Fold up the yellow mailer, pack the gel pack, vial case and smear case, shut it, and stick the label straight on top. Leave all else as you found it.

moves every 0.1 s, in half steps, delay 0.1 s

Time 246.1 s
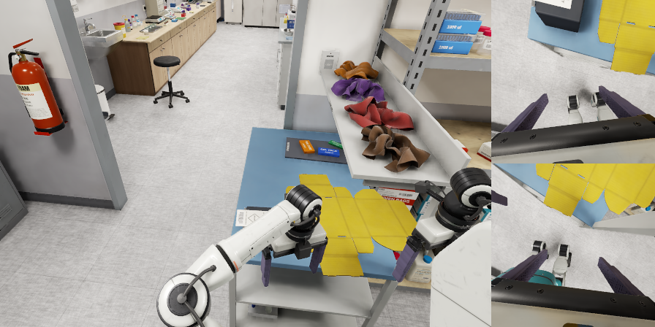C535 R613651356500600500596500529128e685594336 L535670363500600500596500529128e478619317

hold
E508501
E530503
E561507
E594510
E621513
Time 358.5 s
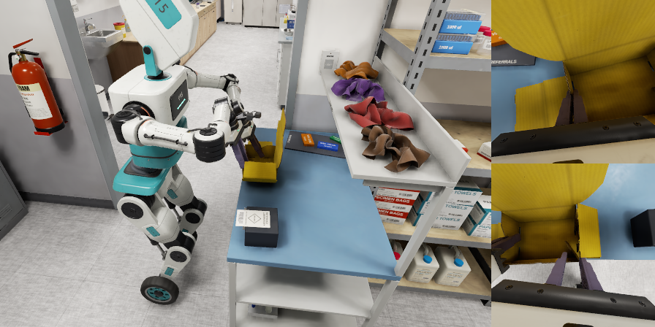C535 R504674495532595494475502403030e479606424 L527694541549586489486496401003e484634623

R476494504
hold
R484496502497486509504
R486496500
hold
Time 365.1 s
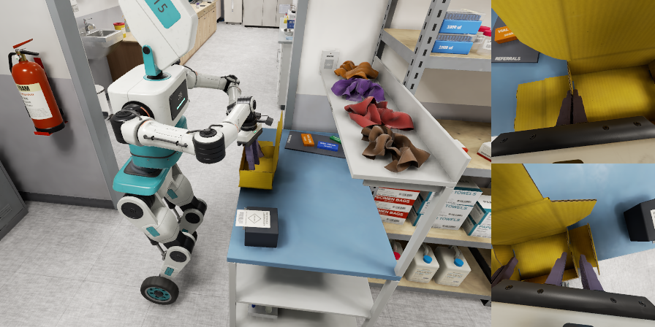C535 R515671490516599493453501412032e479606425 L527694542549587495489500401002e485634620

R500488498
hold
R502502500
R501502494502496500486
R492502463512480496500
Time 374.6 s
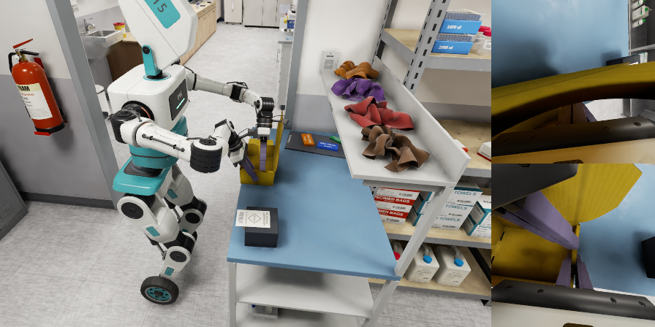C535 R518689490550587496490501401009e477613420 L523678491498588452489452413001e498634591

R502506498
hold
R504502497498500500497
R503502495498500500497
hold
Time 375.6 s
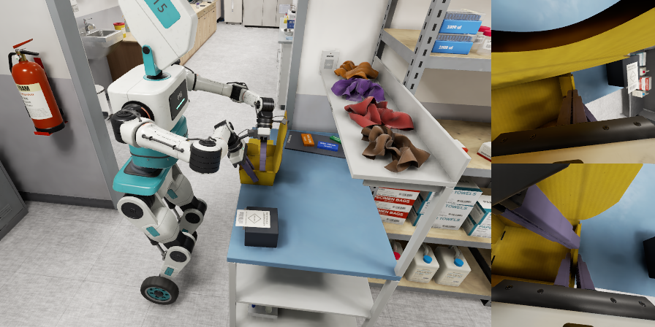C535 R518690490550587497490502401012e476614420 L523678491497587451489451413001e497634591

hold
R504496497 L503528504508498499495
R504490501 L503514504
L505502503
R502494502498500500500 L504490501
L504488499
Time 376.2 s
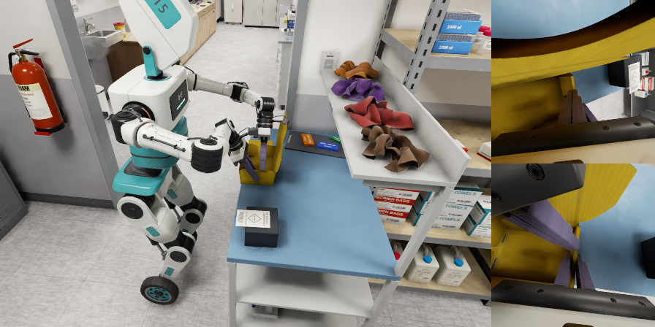C535 R519688490550587496490501401013e477613421 L524677491497588454490453412000e498634591

hold
hold
R500502500500500500493
R500502500500500500493
R500502500500500500493
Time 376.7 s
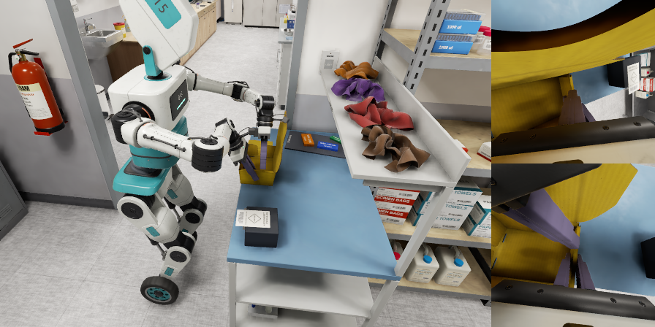C535 R519688491550587495490501401013e477612421 L524676491498589454490454412000e498632590

hold
hold
hold
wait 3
L500508500
L500516500
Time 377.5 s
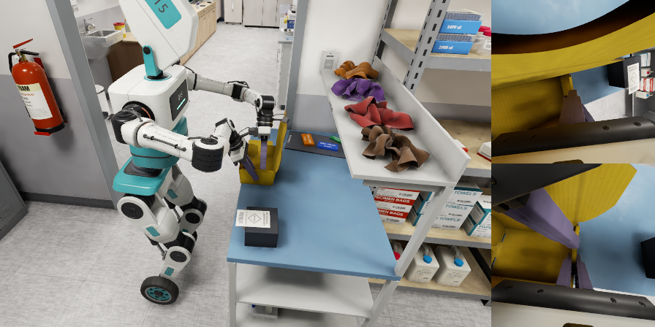C535 R519688491550587495490500401008e477612421 L524676491498589454490454412000e498632590

L500520500
L500522502
R500504498 L500530502
R499506496 L500538502
R499510496 L500544502
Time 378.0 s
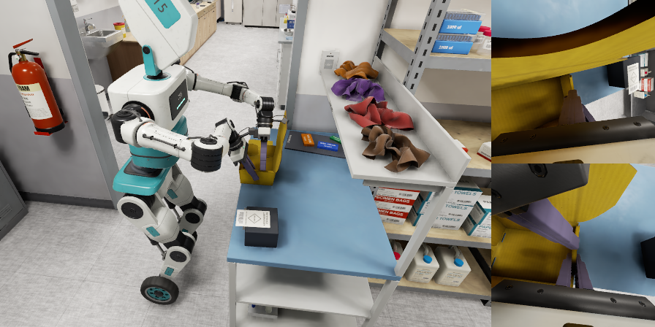C535 R519688491550587496490501401008e477613421 L524678491498588452490452413000e498634591

R499512494500500500505 L501550504
L501552504
hold
hold
R505504495
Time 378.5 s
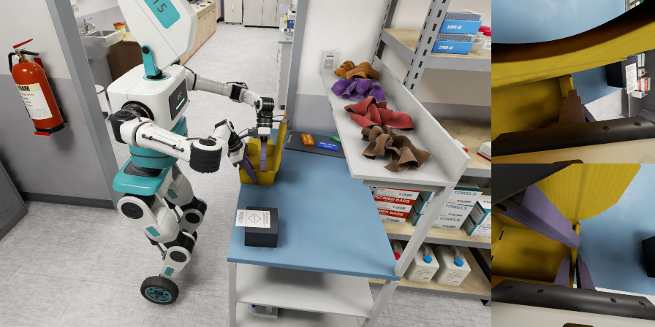C535 R518689490549587496490501401013e477613420 L524678490498587450490451414000e497634592

hold
hold
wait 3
R508506499492504501506 L501544508
R508508501486506502500 L501534508
R506512499 L501524506
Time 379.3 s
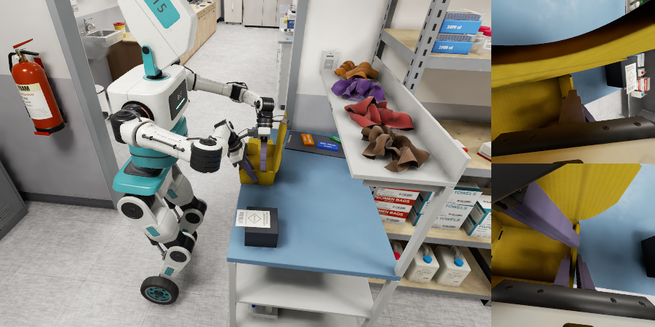C535 R518690490549587492488497401013e479613424 L524678491498587451490451413000e497634592

R504514497 L500516502508498499500
R504518497 L500514500
R502512500
R500506498
R501504494
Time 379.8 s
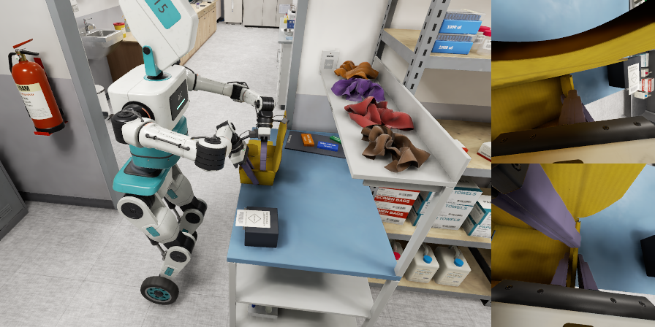C535 R519693490549587489487495401020e479615425 L524678491498588453490453412000e498633591

R501502492
R500502490
hold
hold
L500520502
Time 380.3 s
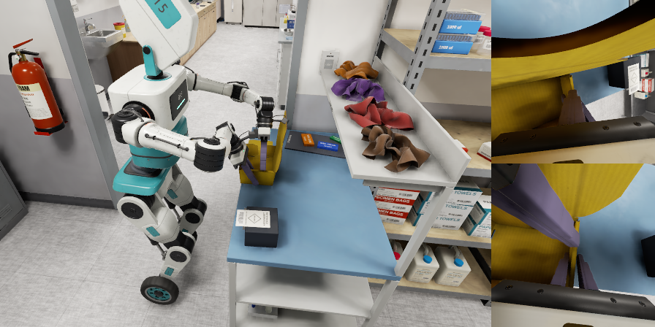C535 R519693489549587490488496401020e478615424 L524678491499588453490453412000e498633591

L501526504
L501532504
L501536504
R501506494 L501542506
R501508494 L501548506
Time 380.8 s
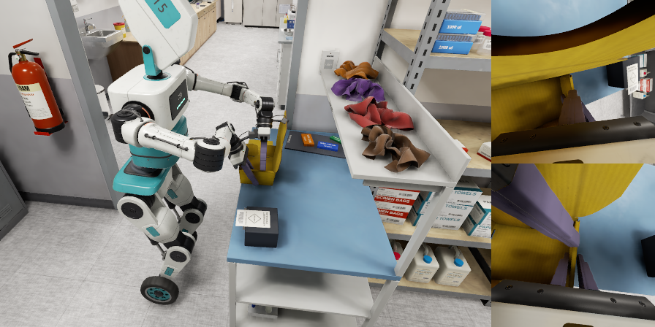C535 R519693489549586490488496401020e478615424 L524678491499587452490452413000e497634592

R501508496
hold
R502508498
hold
hold
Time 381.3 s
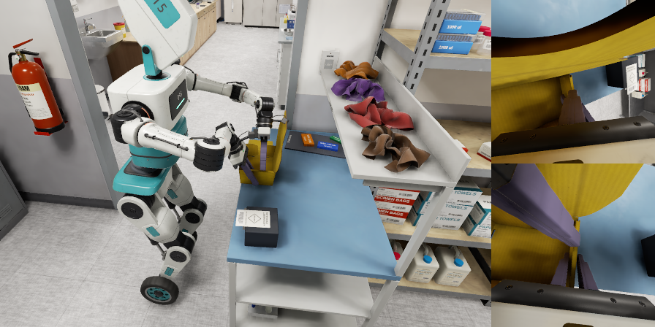C535 R518693490550586490488495401020e479615424 L524678491499587451490451413000e497634592

hold
R502504500500500502497 L501540506
R503502504502498502500 L501530504
R503500506504496501496 L501522504
R505498505506496499497 L500512502
R503498506506498499500 L500502502
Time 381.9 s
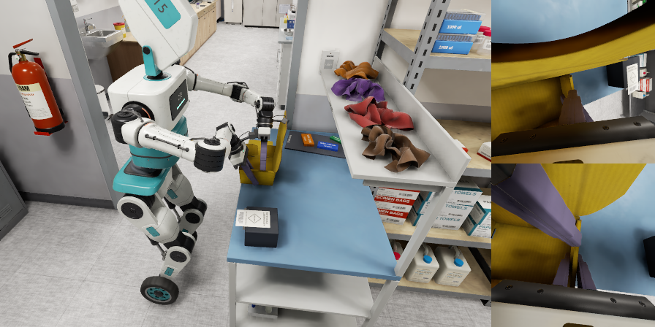C535 R518694490549587492489497401016e479615424 L524678491498588452490452413000e498634591

R501500508506498499500 L500494500
L500494500
R500500502502498500497
R500500500500500500496 L500508502
L500514502
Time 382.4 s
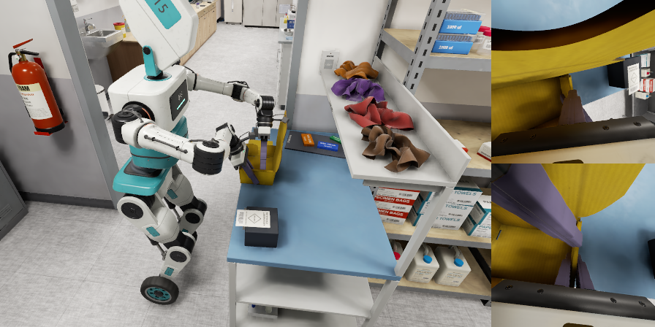C535 R519693491549587496491501400011e478615422 L524677491499589454490454412000e498632591

R500500502500500500503 L500516502
L500522502
L501530504
L501536504
hold
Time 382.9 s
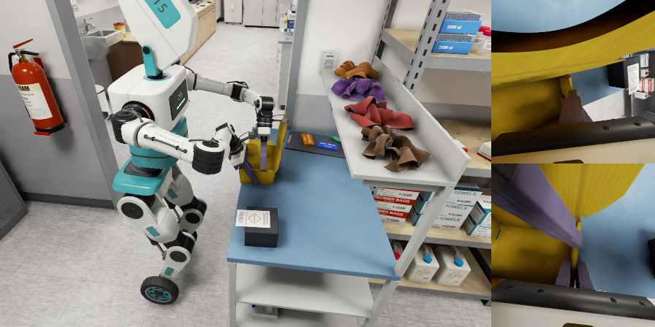C535 R519693491550587496490500400010e478615422 L524677491499588453490453412000e498633591

R502502498
hold
hold
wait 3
R501502496496502501503
R501502494494502501506
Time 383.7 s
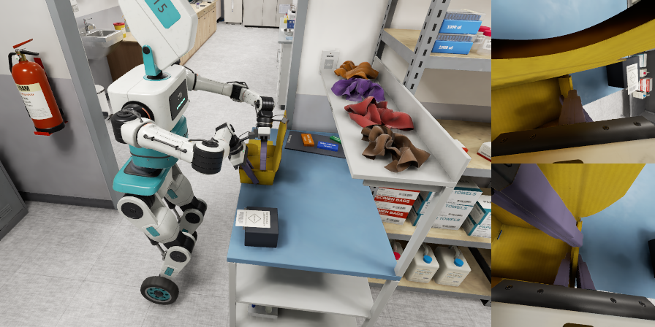C535 R519693492550587495490500400014e478615423 L524677491499588452490452413000e498634592

R501502494494504501500
R501502492494504501500
R501502496496502503500
R503502493
R503504491498500500500
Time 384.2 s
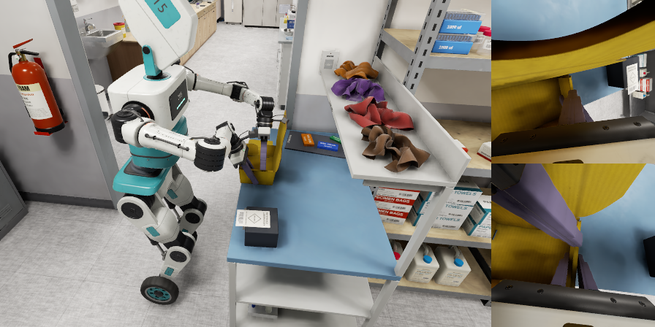C535 R518693491549587491488496401020e479615425 L524677491499588452490452413000e498634592

hold
R502504490
hold
R502504488496502503500
hold
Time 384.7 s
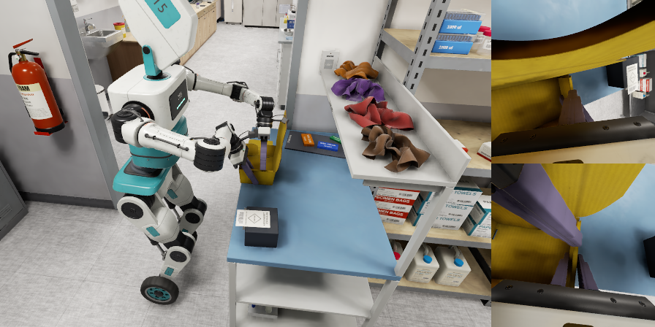C535 R518693491549587491489497401020e479615424 L524677491499588452490452413000e498634592

R502504486
R501504484
R501504484496504501500
R501504484
hold
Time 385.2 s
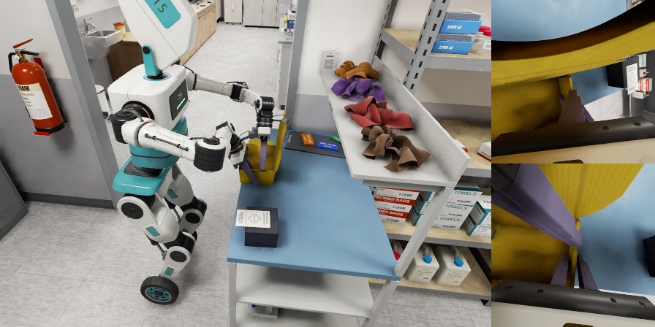C535 R518693490549587491488497401020e479615424 L524677491499587452490452413000e498634592

R501504484
hold
hold
R501504484494502501500 L501534504
L501530504
L501528504
L501526504
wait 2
L501524504
L500522502
L502520502
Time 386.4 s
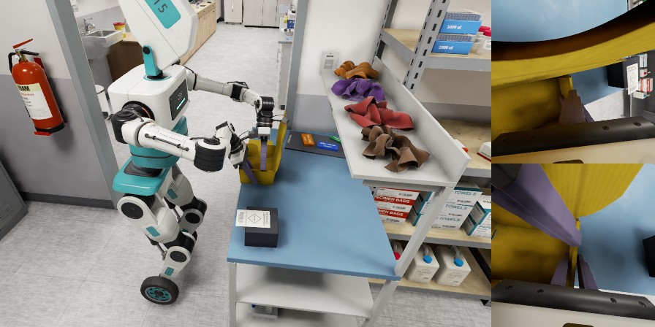C535 R518693490549587491488497401020e479615424 L524677491499588452490452413000e498633591

L502518502
hold
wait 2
L501514504
hold
L500512502
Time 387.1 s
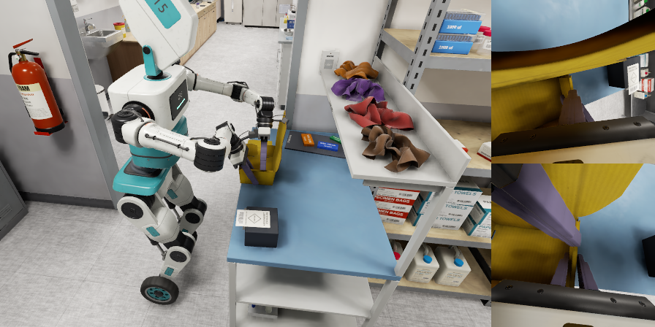C535 R518693490549587491488496401020e479615424 L524677491499588453490453412000e498633591

L502510502
hold
hold
R503506491 L500516502
R503506493 L501522504
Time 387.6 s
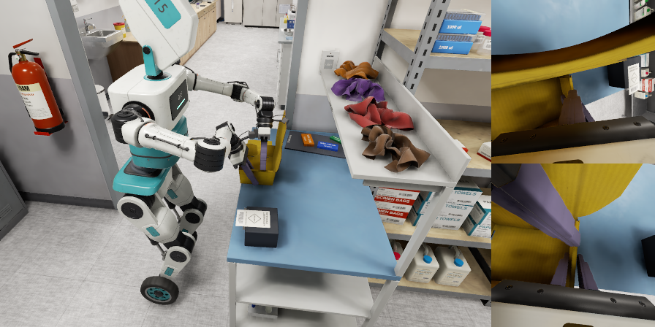C535 R518693490549587490488496401020e479615424 L524677491499588453490453412000e498633591

R502506498 L501530504
R502506500 L501536506
L501542506
L501548506
hold
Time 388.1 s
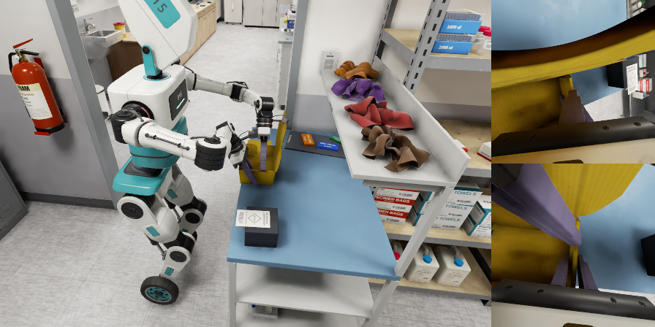C535 R518693490549586489487494401019e479615425 L524677491499587451490451413000e498634592

hold
hold
R504502501504498501497 L501534506
R503502506506496501493 L501520506510498500500
R503502508508494499500 L500502510
R501500508508494499500 L499482520506496499510
